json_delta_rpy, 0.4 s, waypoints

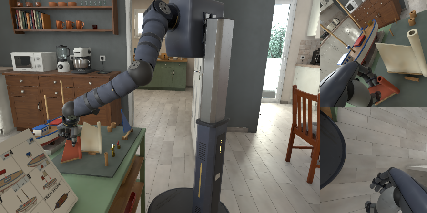R 88 -339 577, -56 -15 -81, 83 -6 -56, 31, tips 15 24 124, 21 70 125, 4 70 125, -12 70 122, -28 73 110. L 267 577 849, 7 -1 -100, -98 18 -7, 14, tips 16 -32 124, 24 -61 125, 6 -61 125, -10 -40 66, -21 -39 60. Base. Camera -662 956 1286, 67 -69 -27, -72 -70 1

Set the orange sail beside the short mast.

{"right": {"thumb": {"thumb_x": 0.1, "thumb_y": -0.3, "thumb_z": 0.1}, "index": {"index_x": 0.0, "index_y": 0.2, "index_z": 0.0}, "middle": {"middle_x": 0.0, "middle_y": 0.2, "middle_z": 0.1}, "ring": {"ring_x": 0.0, "ring_y": 0.8, "ring_z": 0.0}, "little": {"little_x": 0.3, "little_y": 0.1, "little_z": 0.0}}, "left": {"position": {"x": 0.0, "y": 0.0, "z": 0.1}, "grip": 0.03, "thumb": {"thumb_x": -1.0, "thumb_y": -5.1, "thumb_z": 0.0}, "index": {"index_x": 0.0, "index_y": 6.8, "index_z": 0.1}, "middle": {"middle_x": 0.0, "middle_y": 6.7, "middle_z": 0.0}, "ring": {"ring_x": -0.1, "ring_y": -0.1, "ring_z": -0.4}, "little": {"little_x": 0.2, "little_y": 0.0, "little_z": 0.1}}}
